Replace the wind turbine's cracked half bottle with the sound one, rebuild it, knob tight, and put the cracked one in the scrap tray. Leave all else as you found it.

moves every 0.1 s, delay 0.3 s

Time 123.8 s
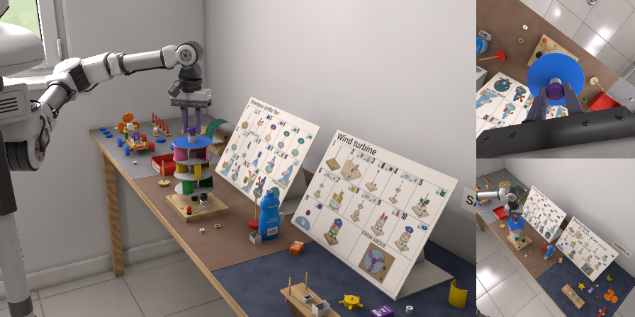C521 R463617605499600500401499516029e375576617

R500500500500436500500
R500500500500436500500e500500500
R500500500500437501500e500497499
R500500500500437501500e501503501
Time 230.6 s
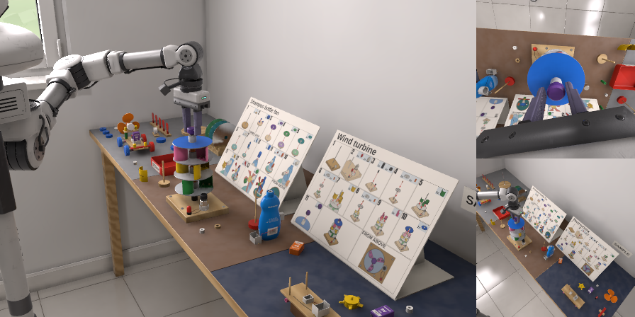C521 R463617605499600500422499563036e375575618

R500500500500437500500e500503501
R500500500500437500500
R500500500500437500500e500503501
R499500501500436500500e499499500
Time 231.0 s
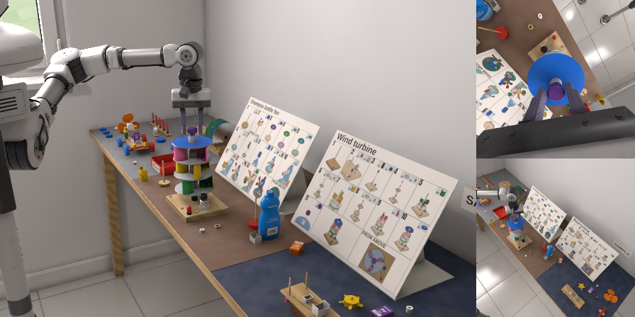C521 R463617605499600500403499478036e374570616

R500500500500436500500e500503501
R500500500500437500500e499500500
R500500499501437500500e500498499
R500500500501436500500e499499500
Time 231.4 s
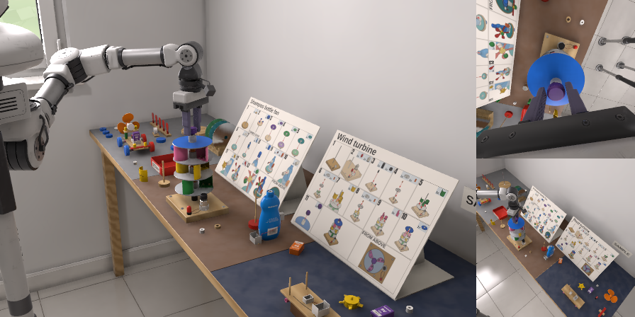C521 R463617605499600500447500415036e374570617

R500500500500436500500e500500500
R500500500500437500500e500502501
R500500500500437500500e500501500
R500500499500437500500e500502501
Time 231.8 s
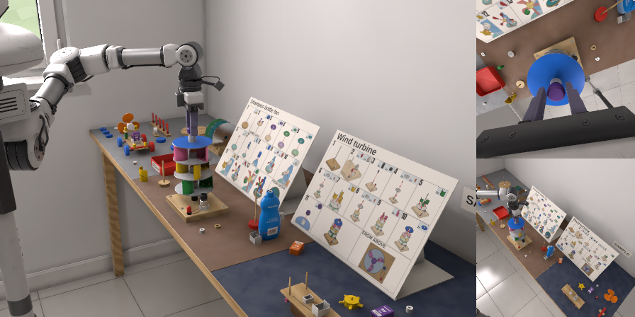C521 R463617605499600501543501410036e374570616

R500500499500436500500e499495498
R500500500501450500489e499497499
R500500500501474500500
R500500500500492500500
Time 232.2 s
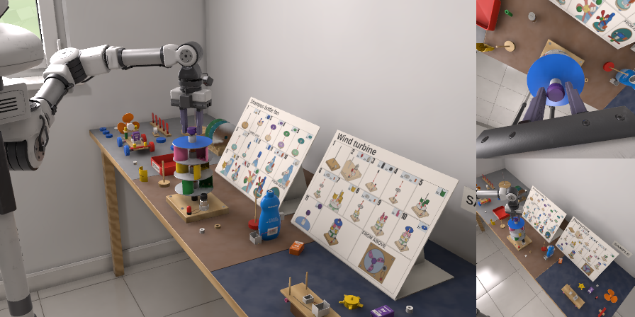C521 R463617605499600500597501477036e373570617

hold
hold
hold
R500500500500514500500
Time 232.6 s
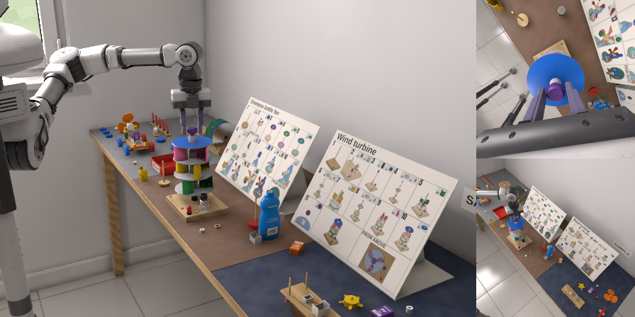C521 R463617605499600501597501523034e373569616

R500500500500538500493
R500500500500556500504
R500500500500562500500
R500500500500563500500e504520506
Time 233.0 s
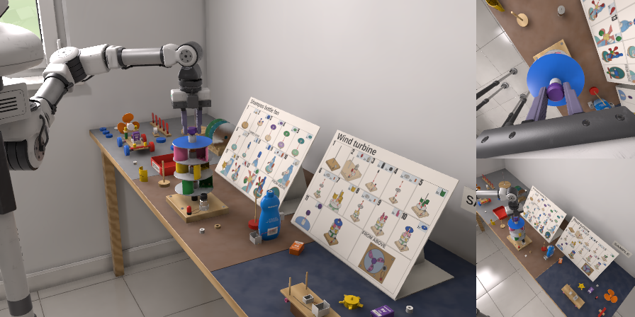C521 R463617605499600501599501517029e373570616

R500500500500564500500
R500500500499564500500e502506502
R500500500500563500500
R501500500500563500500e502501500
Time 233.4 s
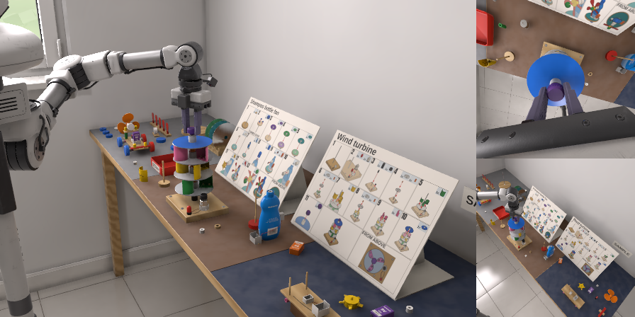C521 R463617605499600501579501439029e375577619

R501500501500564500500e500498499
R501500500500564500500
R501500501500563500500e501497499
R501500500500563500500e501497499
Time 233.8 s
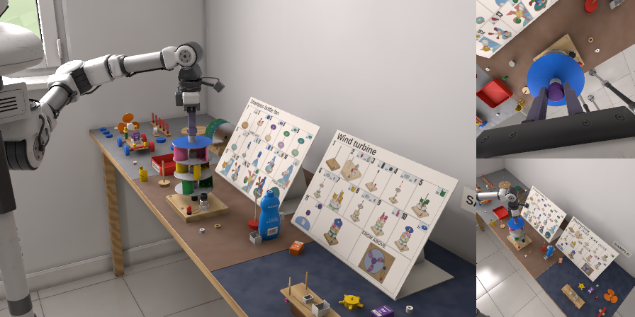C521 R463617605499600501502501400029e376580620

R501500500500563500500
R501500500500564500500e501499500
R501500500500564500500
R501500500500564500500e502501500
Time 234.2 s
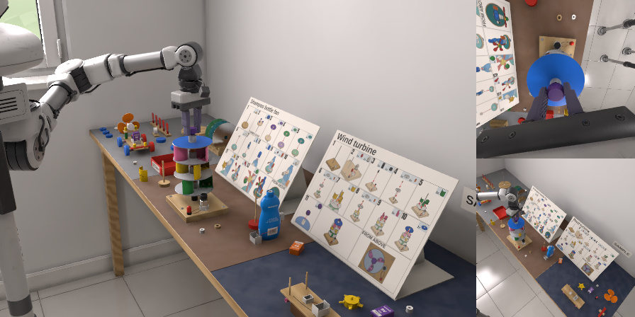C521 R463617605499600501423500436029e375579619

R501500500500563501500e501498499
R501500500500563500500
R501500500500564500500e500497499
R501500500500564500500e500496499
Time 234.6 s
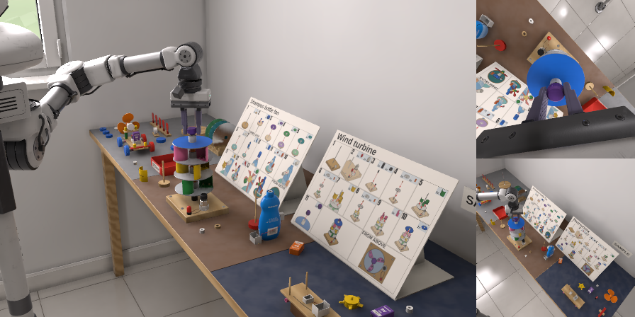C521 R463617605499600501402499521029e375580620

R501500500500563500500
R501500500500550500500
R501500499500527500500
hold
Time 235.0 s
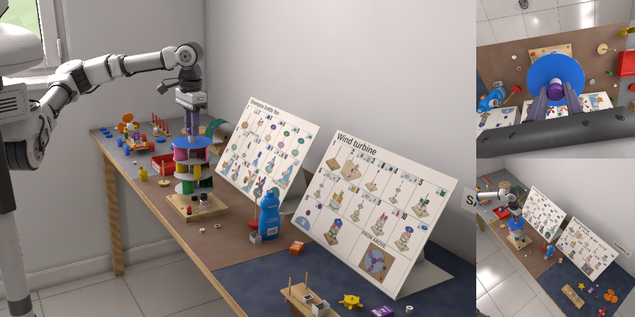C521 R463617605499600500455499589029e375579619

hold
hold
R501500500500500500510
R501500500500500500507
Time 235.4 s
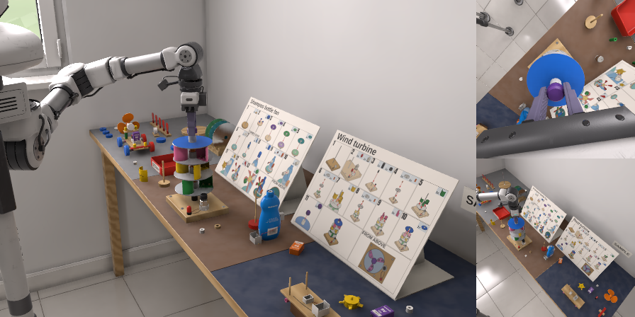C521 R463618605499600500500500600029e376582620

hold
hold
R500499500500486500500
R500499500500464500500
R500500500501446500500
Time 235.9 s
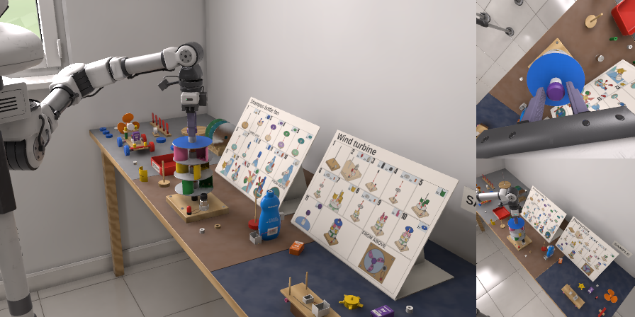C521 R463618605499600500500500600039e376582620

R500500500501440500500
R500500500500439500500
R500500501500439499500e495482494
R499500501500439500500
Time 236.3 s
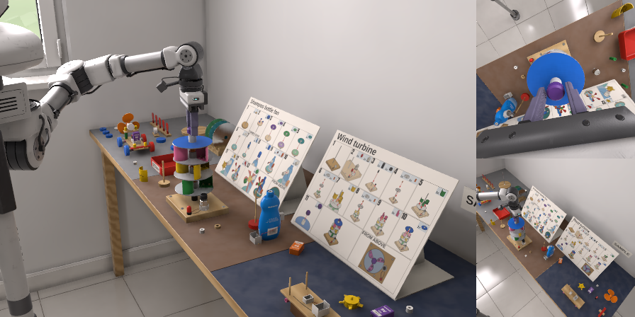C521 R463617605499600500458499591036e376579619

R499500500500439500500e497486495
R500500500500439500500e499496499
R500501500500439500500
R500500500500439499500e500502501
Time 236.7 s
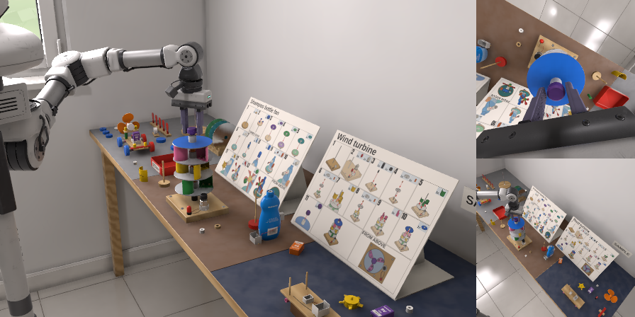C521 R463617605499600501404499528036e374572617

R500499500500439499500
R500500500500439500500e500506502
R500500500500439500500
R500500500500439500500e501504501
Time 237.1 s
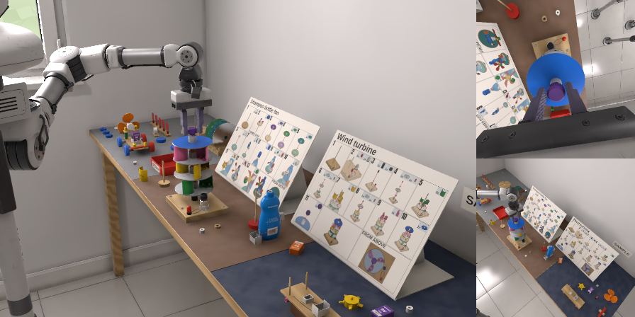C521 R463617605499600501417499445036e374570616

R499500500500439500500e500499500
R500501500500439500500e500502501
R500500500500439500500e500499500
R500500500500439500500e500498499
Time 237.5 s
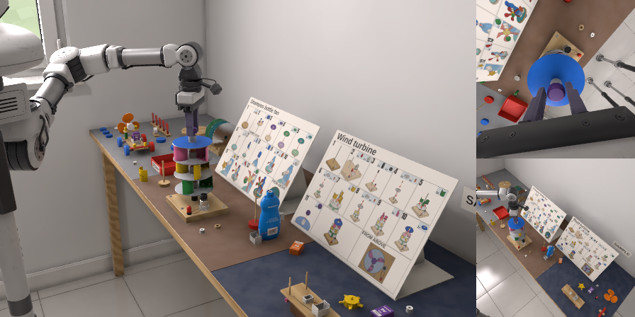C521 R463617605499600500477500403036e373570616

R500500500500439500500e500500500
R500500500501439500500e500500500
R500500499500439500500e501503501
R500500499500452500484
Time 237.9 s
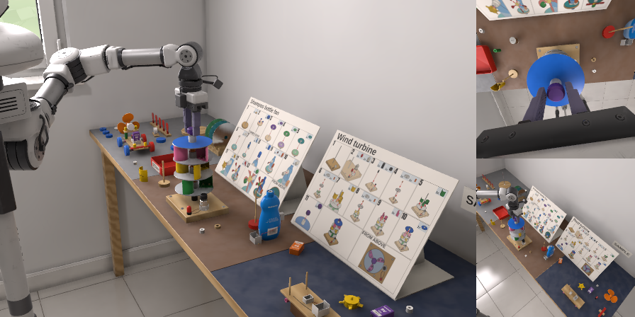C521 R463617605499600500567501426036e373570616

R500500500500475500500
hold
hold
hold
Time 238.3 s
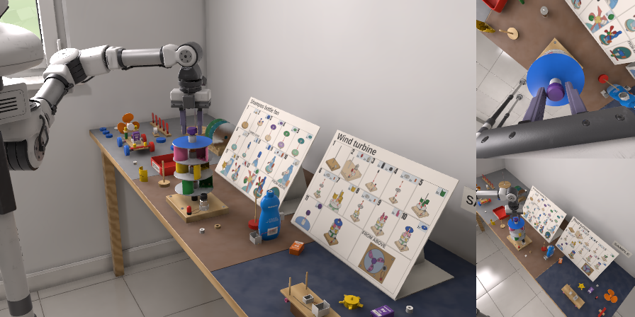C521 R463618605499600500600501497036e373570617

hold
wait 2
R500500500500524500500e502511504
R500500500500549500500
R500500500500562500500
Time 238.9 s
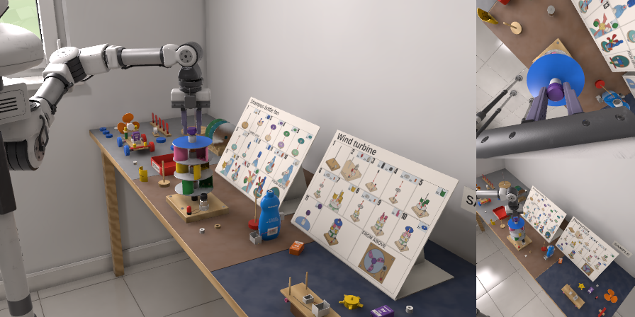C521 R463617605499600500600501503029e373569616

R500500500500562500500
R500500500500562500500
R500500500500562500500
R500500500500563500500e501503501
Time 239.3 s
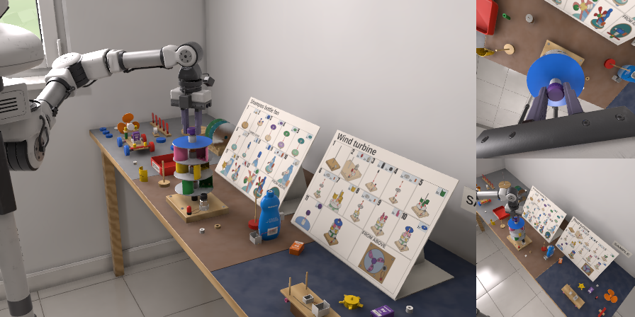C521 R463617605499600501587501451029e374575618

R500500500500563500500
R501500501500563500500e500496499
R501500501500562500500e501497499
R501500500500562500500
